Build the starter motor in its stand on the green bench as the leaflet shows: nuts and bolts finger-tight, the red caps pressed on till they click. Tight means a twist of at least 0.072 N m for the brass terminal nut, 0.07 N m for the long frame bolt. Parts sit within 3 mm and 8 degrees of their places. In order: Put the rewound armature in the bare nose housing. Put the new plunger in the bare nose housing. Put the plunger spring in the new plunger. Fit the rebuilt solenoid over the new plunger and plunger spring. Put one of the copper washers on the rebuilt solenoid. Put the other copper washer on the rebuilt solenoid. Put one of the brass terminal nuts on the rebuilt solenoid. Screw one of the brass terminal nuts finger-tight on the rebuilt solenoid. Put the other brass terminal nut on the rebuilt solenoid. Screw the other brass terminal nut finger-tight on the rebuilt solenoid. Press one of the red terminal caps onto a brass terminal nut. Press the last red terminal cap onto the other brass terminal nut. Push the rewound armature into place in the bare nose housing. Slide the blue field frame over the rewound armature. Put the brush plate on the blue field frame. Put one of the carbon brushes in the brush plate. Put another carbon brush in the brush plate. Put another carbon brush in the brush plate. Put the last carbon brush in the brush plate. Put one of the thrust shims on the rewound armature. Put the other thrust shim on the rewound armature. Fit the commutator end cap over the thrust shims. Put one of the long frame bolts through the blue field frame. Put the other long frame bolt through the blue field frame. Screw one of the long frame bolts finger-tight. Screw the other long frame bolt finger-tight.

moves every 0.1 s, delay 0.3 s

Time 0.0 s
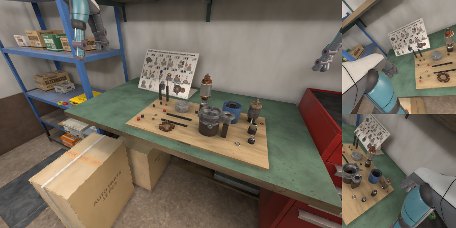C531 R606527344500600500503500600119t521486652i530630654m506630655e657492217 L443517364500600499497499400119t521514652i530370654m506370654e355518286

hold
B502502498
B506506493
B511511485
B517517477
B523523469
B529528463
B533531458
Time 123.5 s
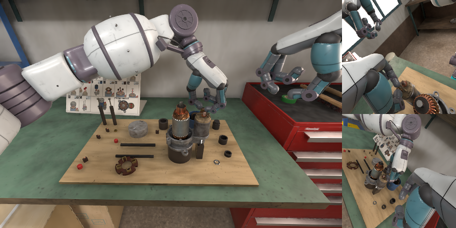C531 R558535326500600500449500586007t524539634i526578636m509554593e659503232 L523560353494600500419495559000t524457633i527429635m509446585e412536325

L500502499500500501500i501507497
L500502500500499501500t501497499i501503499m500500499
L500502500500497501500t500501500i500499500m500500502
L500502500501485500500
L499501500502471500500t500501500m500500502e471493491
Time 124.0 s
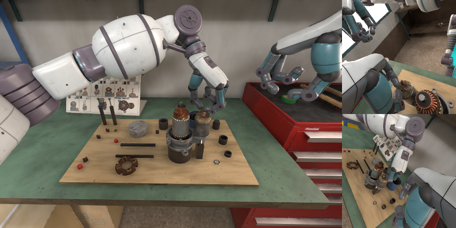C531 R558535326500600500449500586007t524539634i526578636m509554593e659503233 L524560353493600500421495562000t523457633i527429635m509446580e413536325

L498501501503460500500t500501500i500498500
L498499501504455499500t500502500i499497500
L498499500504454499500e463478483
L498499500504454499500i500499500
L499499500504455499500i500499500m500500503e478468485
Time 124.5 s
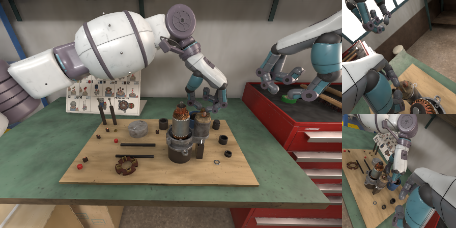C531 R559535326500600500449500586007t524539634i526578636m509554593e660503233 L523561353492600500402492516002t523459633i527426635m509446582e401532321

L499499500504455498500t501500500m500500505
L499498500503466498500m500500507
L500499500502483499500m500500506
Lm499500505
hold
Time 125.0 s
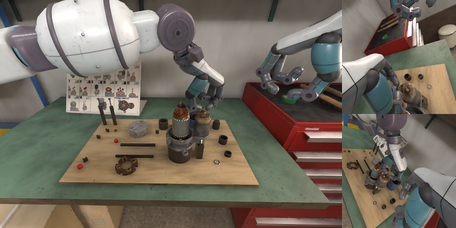C531 R558535326500600500449500586007t524539634i526578636m509554593e659503233 L522560353493600499417494445004t524460633i527425635m509446587e392518315

Lm500500502
L500500499500501500500t500496500i500504500
L500500499500502500500t500495500i500505500
L500500500499513500500i501505500
L500500501498528500500t500497500i500502500e501516504
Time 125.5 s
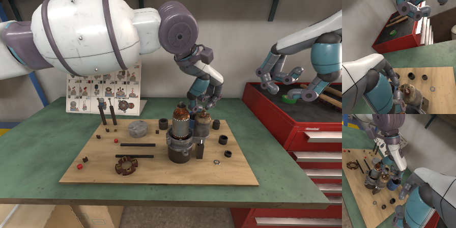C531 R558535326500600500449500586007t524539634i526578636m509554593e659503233 L522560353493600500419494442003t524459633i527425635m509446593e392517315

L501502501497539500500t500500499i500503498
L501502500497543500500t501497498i501505497m500500497
L502502500496545500500t501494496i502508495m500501496
L501501500496546501500t501493497e530523515
L502501499496546501500m500500496
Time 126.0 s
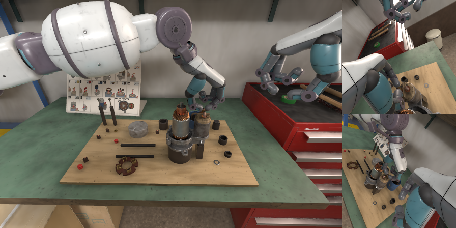C531 R558535327500600500449500586007t524539634i526578636m509554593e660504233 L523561353493600500401493487000t524456633i527428635m509446592e395526318

L502501498497546501500t501492497m500500496
L501501498497535501500m500500496e534508511
L501501499498517501500m500500496
hold
Lm500500496
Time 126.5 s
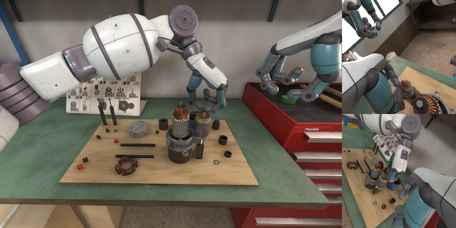C531 R558535326500600500449500586007t524539634i526578636m509554593e659503232 L523560353494600501419495559000t524456633i528428635m509446586e411535325

L500501499500500501500i501508497
L500501499500499501500t501496499i501504499m500500499
L500501499500498501500t501500500i500500499m500500502
L499502500501487500500t500501500i500499500
L499501500502472500500i500498500e472492491
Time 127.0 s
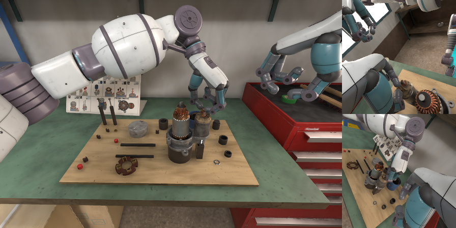C531 R558535326500600500449500586007t524539634i526578636m509554593e659503233 L524560353493600500421495561000t524456633i528429635m509446581e413535325

L498500501503461500500t500501500
L497499500503456499500t500502500i499497500
L498500500503454499500e463479483
L498499500504454499500t500501500i500499500
L499499500504454499500
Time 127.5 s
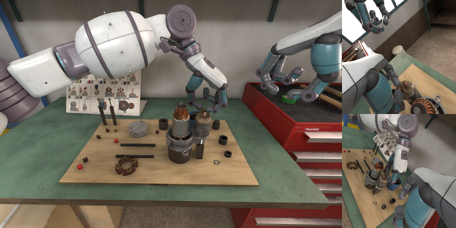C531 R558535327500600500449500586007t524539634i526578636m509554593e660504233 L523561353492600500402492518001t524458633i528426635m509446583e401531321

L499499499504455498500i500499500m500500503e486469487
L499499500504465498500m500500506
L499498500503482499500m500500507
Lm500499506
L500500501500499500500
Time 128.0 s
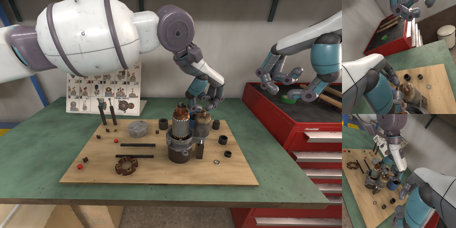C531 R559535326500600500449500586007t524539634i526578636m509554593e659503233 L522560353493600499416494446003t524459633i527424635m509447586e392516315

Lm500499502
hold
L500500499500501500500t501497500i500503500m500500501
L500500499500502500500t501495500i500505500
L500500500500511500500
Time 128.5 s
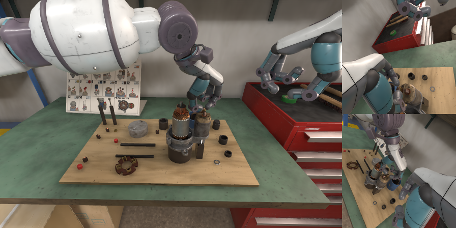C531 R558535326500600500449500586007t524539634i526578636m509554593e659503233 L522560353493600499419494441004t524459633i527424635m509445592e392515314

L500501501498526500500t500497500i500502500
L501501501497538500500t500501500e506524508
L501502501497542500500t500498498i501505497m500500498
L502501500497544500500t501495497i502508496m500501496
L501502499496545501500t501493497
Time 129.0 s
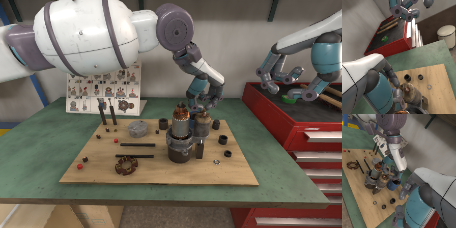C531 R559535326500600500449500586007t524539634i526578636m509554593e659503233 L523560353493600500405493470000t524455633i527427636m509446593e393522316

L502502499496545501500t501492497i501508497m500500496e536518516
L502502498496545501500m500500496
L502502498497538501500m500500496
L501502498498521501500m500500496
L500502499
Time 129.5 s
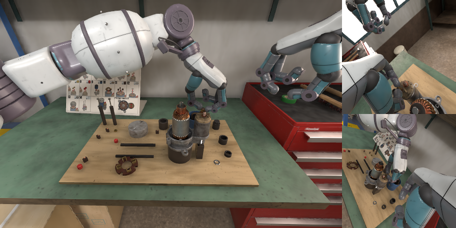C531 R558535326500600500449500586007t524539634i526578636m509554593e659503233 L523560353494600501411494546000t524456633i527428636m509446587e407533323

Lm500500496
hold
Lt501495498i501504498m500500499
L500502499500498501500t500499500i500501500m500500502
L499502500500490501500t500501500i500499500
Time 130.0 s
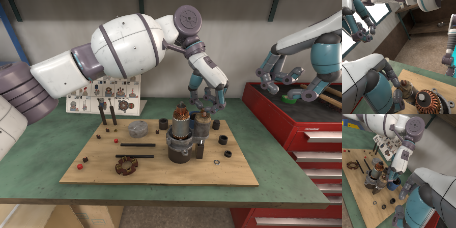C531 R558535326500600500449500586007t524539634i526578636m509554593e659503233 L524560353494600500421495562000t524456633i527429636m509446581e413535325

L499502500502475501500e475493492
L498501501503462500500t501502500i500498500e463487487
L498500500503456499500i500498500
L498499500503455499500t500503500i499497500e464476483
L498499500504455499500t500501500
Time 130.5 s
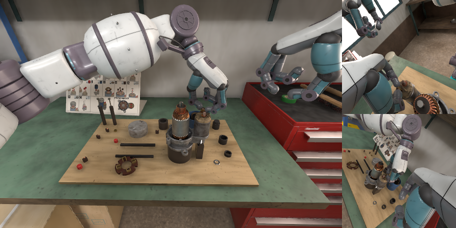C531 R559535326500600500449500586007t524539634i526578636m509554593e659503232 L523560353492600500407493536000t523458633i527427636m509446583e405531323

L499498500504456499500
L499499500504456498500i500499500m500500502e484469486
L499499500504461498500m500500506
L499499500503476499500m500500507
Lm500500506
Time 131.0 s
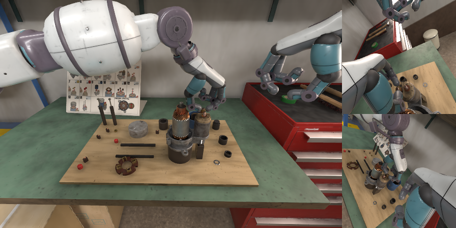C531 R558535326500600500449500586007t524539634i526578636m509554593e659504233 L523561353492600499409492460004t524459633i526424636m509446583e393518316

Lm500499504
hold
Lt500498500i500503500m500500502
L500499499500502500500t500495500i500505500
L500500499499508500500i500505500
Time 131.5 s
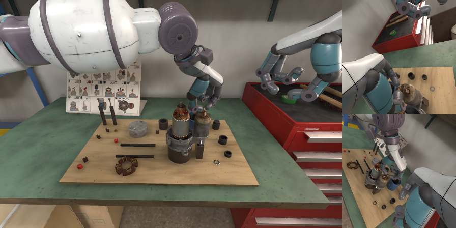C531 R558535326500600500449500586007t524539634i526578636m509554593e659503232 L522561353493600500419494441004t524459633i526424636m509446592e392514314

L501501500498521500500t500496500i501506500
L501502501497534500500t500497500i500501499e503523507
L501502501497541500500t501500499i501503498m500500499
L501502500497544500500t501496497i501506496m500500497
L502502500496545500500t501494496i502509495m500501496
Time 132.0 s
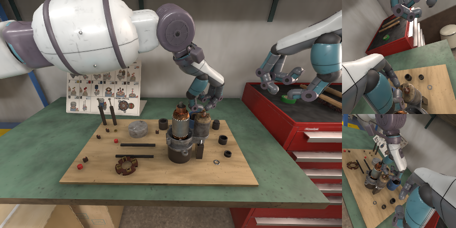C531 R558535326500600500449500586007t524539634i526578636m509554593e659503233 L523560353493600500407493465000t524455634i527428637m509446593e393519316

L502502499496545501500t501493496m500500496e533522516
L501502499496545501500t501492496i502509496m500500496
L501501498497542501500m500500496e540510514
L501502499498527501500m500500496
hold
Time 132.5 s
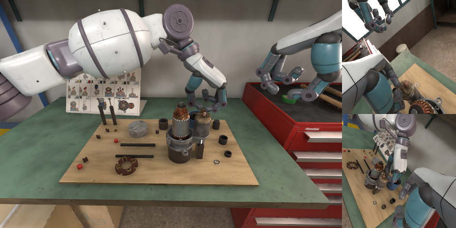C531 R558535326500600500449500586007t524539634i526578636m509554593e659503233 L523560353494600501409494541000t524456633i527428636m509446588e406532323

Lm500500496
hold
Lt501494497i500506497
L499502499500499501500t500498499i500502499m500500501
L499501499500494501500t500501500i500499500m500500503
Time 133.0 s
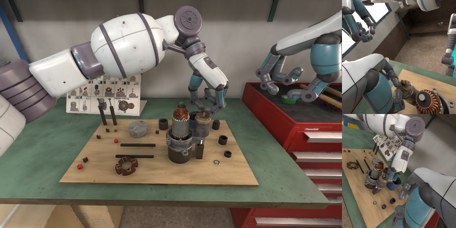C531 R558535327500600500449500586007t524539634i526578636m509554593e659504233 L524560353494600500421495562000t524456633i528428636m509446582e413533325

L499501500501480500500
L498501501502465500500t500501500i500498500m500500501e467491489
L497500501503457500500t500501500i500498500
L497499500503455499500t501503500i500497500e463477483
L498499500504455498500
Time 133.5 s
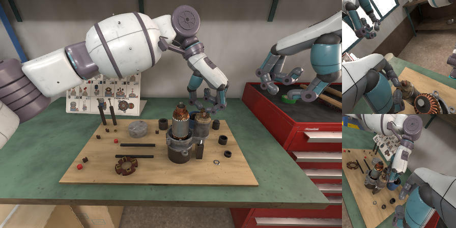C531 R558535326500600500449500586007t524539634i526578636m509554593e659503232 L523561353492600500409493540000t523457633i527427636m509446584e406531323

L499499501504456498500t500501500
L499500500504457499500i500499500m500500502e484469486
L499499500504459499500t500499500m500500505
L499498499503471499500i499500500m500500506
Lm500499506e499488496
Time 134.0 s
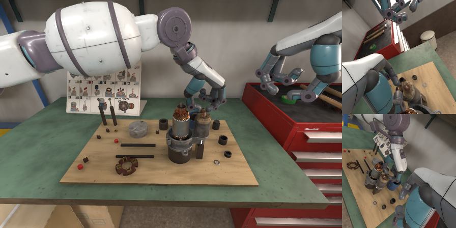C531 R559535327500600500449500586007t524539634i526578636m509554593e660504233 L523561354492600499407492464004t524460633i527424636m509446584e393519316

L500500500501497499500
hold
Lm499500501
Li500502500
L500500500500501501500t500496501i500505500m500500501
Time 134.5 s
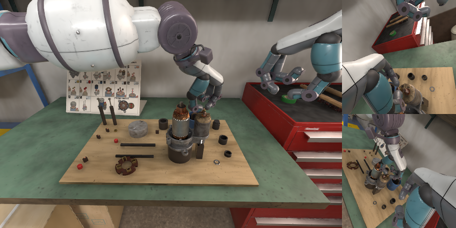C531 R558535326500600500449500586007t524539634i526578636m509554593e659503233 L522560353494600500419495442003t524459633i526424636m509446592e392512313

L500500500500503501500i501505500
L500500500499515500500t500496500i501506499
L500501500498530500500t500496500i500500499
L500502501497540500500t501499499i501504498m500500499
L501502501496543500500t501496497i501507496m500500496e515530514
L502502500496544501500t501494496i502510495
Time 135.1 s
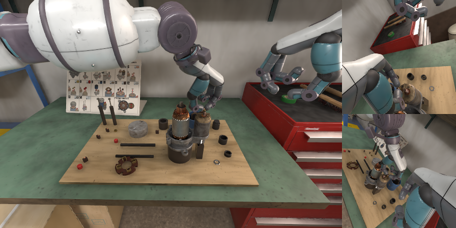C531 R558535326500600500449500586007t524539634i526578636m509554593e659503233 L522560353493600500412494453000t524456634i527428636m509446593e392517315

L502502499496545501500m500500496
L502502499496546501500t501492496m500500496e538521517
L501502499496546501500t501492496m500500496
L501502498497533501500m500500496
L501502499498516501500
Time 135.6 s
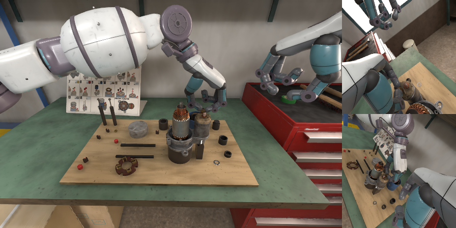C531 R558536327500600500449500586007t524539634i526578636m509554593e659504233 L523561353493600500404494528000t524456633i527428636m509446588e404531322

Li501508496m500500496
hold
Lt501492497m500500497
L500501499500499500500t501497499i501503499m500500501
L500501499501497500500t501500500i501500500m500500502
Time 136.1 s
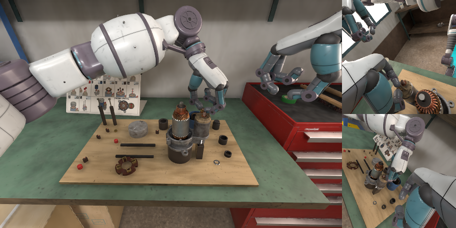C531 R558535327500600500449500586007t524539634i526578636m509554593e659503233 L524560353494600500422495562000t524456633i527429635m509445582e413533325

L499501500501486500500t500501500i500499500e484493495
L499501500502471501500
L498501501503460500500t500501500i499498500
L498499501504455499500t500502500i499497500e461481483
L497499500503454499500t501502500i500498500
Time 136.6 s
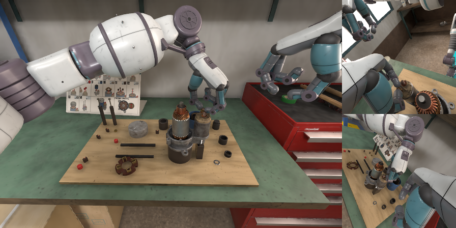C531 R558535326500600500449500586007t524539634i526578636m509554593e659503232 L523560353493600500414494551000t524457633i527428636m509445583e407530323

L498498500504455498500i500498500e472468482
L499499500504457498500t500500499
L499499500504458499500t500499500m500500501
L499499499503465499500m500500505e495472490
L500499499502481499500m500500507
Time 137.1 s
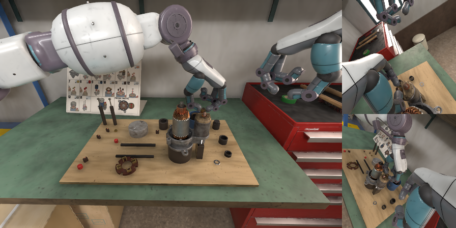C531 R559535326500600500449500586007t524539634i526578636m509554593e660504233 L523561354492600499403492477004t524460633i527425635m509445583e393518316

L500499500502494499500m500500507
Lm500500505
hold
Lt500497500i500503500m500500502
L500500500500502500500t500496500i501505500
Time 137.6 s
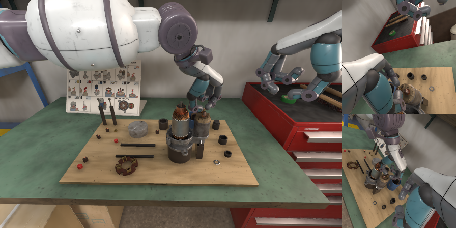C531 R558535326500600500449500586007t524539634i526578636m509554593e659503233 L522561353493600500419494442003t524459633i527424635m509446590e392511313

L500500500499510500500t500496500
L500500500498524501500t500497500i501505500
L501501501497536501500t500499499i500503498m500500499
L501502501497542500500t500497497i500506496m500500496e512531513
L501502500496544500500t500493496i501508495
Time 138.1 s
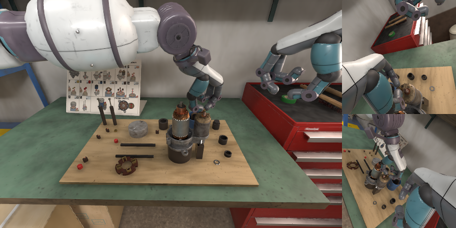C531 R558535326500600500449500586007t524539634i526578636m509554593e659503233 L522560354493600500414494450000t524456633i527428636m509446593e392514314

L501501499496545500500m500500496
L502502499496545501500t501492497m500500496e535522517
L502502499496545501500m500500496
L502502499497539501500m500500496
L501502499498523501500m500500496
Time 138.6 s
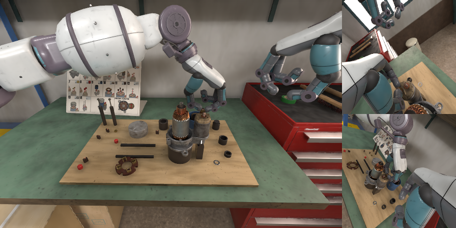C531 R558536327500600500449500586007t524539634i526578636m509554593e659503233 L523561353494600501403494522000t524456633i527428635m509446588e402529321

hold
Lm500500496
hold
Lt501495498i501505498m500500499
L500502500500498501500t500499500i500501500m500500502
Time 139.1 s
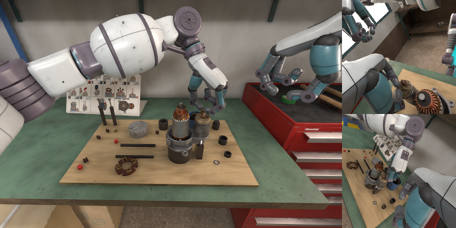C531 R558536327500600500449500586007t524539634i526578636m509554593e659504233 L524561353494600500422495562000t524456633i527428635m509446582e412533325

L499502500500491501500t500501500i500499500e491495497
L499501500501476500500
L498501500503463500500t500502500i500498500e464487487
L497500500503457499500i500498500
L497499500503455499500t500502500i499498500e464476482
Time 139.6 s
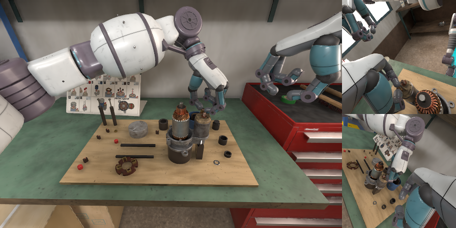C531 R558536327500600500449500586007t524539634i526578636m509554593e659504233 L523561353493600500417494555000t524457633i527428635m509446582e409531324

L498499501504455499500i499498500
L499499500504456499500e477464482
L499499499504457498500
L498499499504460498500m500500504
L499499500503474499500m500500507
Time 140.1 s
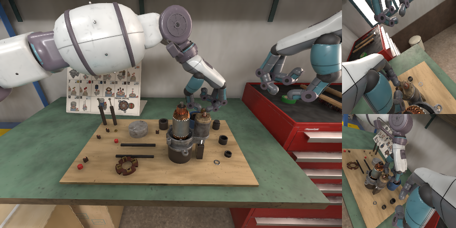C531 R559535326500600500449500586007t524539634i526578636m509554593e660504233 L523561354492600499402492483003t524459633i526425635m509445582e394518316

Lm500500507
Lm500500506
hold
Lt500498500i500502500m500500503
L500499499500501500500t501495500i501505500
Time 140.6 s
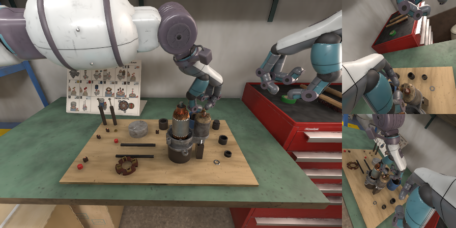C531 R558535326500600500449500586007t524539634i526578636m509554593e659503233 L522561354493600500419494442004t524459633i526424635m509446589e392510313

L500500499500505500500
L501501500499518500500t500496500i500505500
L501502500497532500500t500497500i500500499e503523508
L501501501496541500500t500499499i501504498m500500499
L501502501497543500500t501496497i502507496m500500496
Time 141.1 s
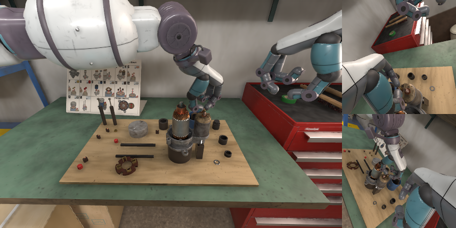C531 R558535326500600500449500586007t524539634i526578636m509554593e659503233 L522560354493600500416494446000t524455633i527427636m509446593e392512313

L502502500497544500500t501494496i502510495e524531517
L502502499496545501500i501509496m500500496
L502502499496546501500t501492497m500500496e540519518
L501502499496544501500m500500496
L501501499497530501500m500500496
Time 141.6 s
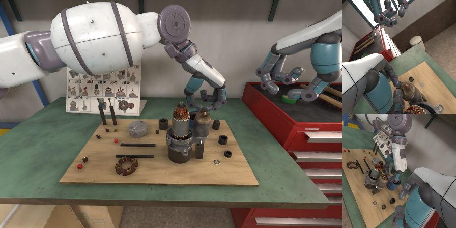C531 R558535326500600500449500586007t524539634i526578636m509554593e659503233 L523560353494600501401493515000t524456633i527428635m509446589e400526320

L501502499498513501500t501492496m500500496
L500502499500503501500
Lm500500496
Lt501494497i501507497
L500502500500498501500t501497499i501503499m500500501
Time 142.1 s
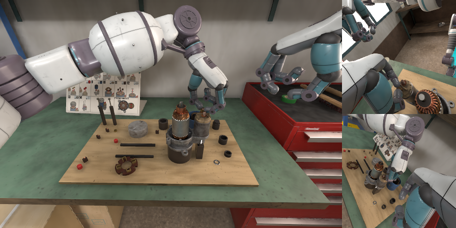C531 R558535326500600500449500586007t524539634i526578636m509554593e659503233 L524560353494600500421495562000t524456633i527428636m509446583e412531325

L499502500500495501500t501500500i500499500
L499501500501483500500t500501500e482494494
L498501500502469500500i499498500
L498500500503459500500t500502500e461482484
L497499501504455499500t500503500i499497500
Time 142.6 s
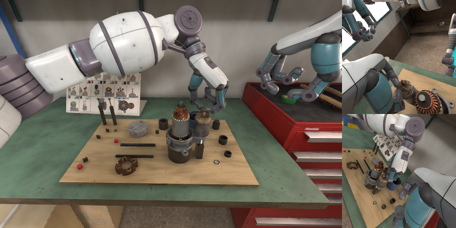C531 R558535326500600500449500586007t524539634i526578636m509554593e659503233 L523560353493600500419494558000t524457633i527428636m509446582e410530324

L498500501504454499500e466472481
L498500500504455498500t500501500i500498500
L499499500504457498500t500499500e482465483
L499499499503458498500m500500504
L499498500503468499500m500500506
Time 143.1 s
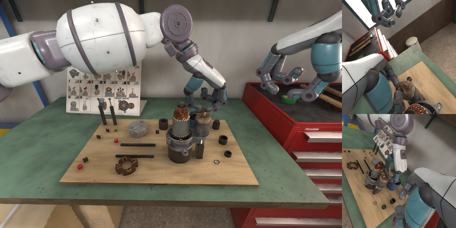C531 R559536327500600500449500586007t524539634i526578636m509554593e660504233 L523561354492600499401492489004t524460633i526425636m509446582e394518316

L500498500502484499500m500500507
Lm500500506
hold
Li500501499m499500503
Lt500497500i500504500
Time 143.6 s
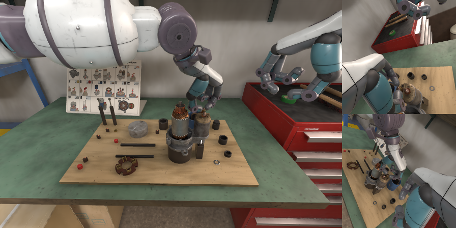C531 R558535327500600500449500586007t524539634i526578636m509554593e659504233 L522561354493600499419494441003t524459633i527424636m509446589e392508312

L500500499500502500500t500495500i500505500m500500501
L500500500499513500500i500505500
L501501500498528500500t500497501i500501500e501518506
L501502501498538500500t500500499i500503498
L501502501497542500500t501497498i501505497m500500497
